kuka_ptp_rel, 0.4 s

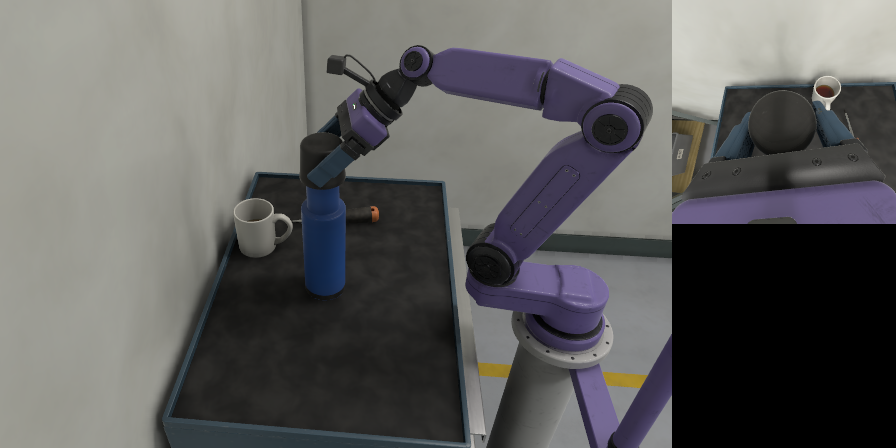R joints 7 23 -26 121 34 53 127, 429 -71 283, 70 12 -71, 18 -98 0, 77. Camera 324 672 759, 8 -77 -63, -100 -10 -1

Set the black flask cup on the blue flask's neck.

PTP_REL {A1 0.16, A2 -0.13, A3 0.13, A4 0.98, A5 0.51, A6 -0.89, A7 -0.83}
GRIP(72.8)
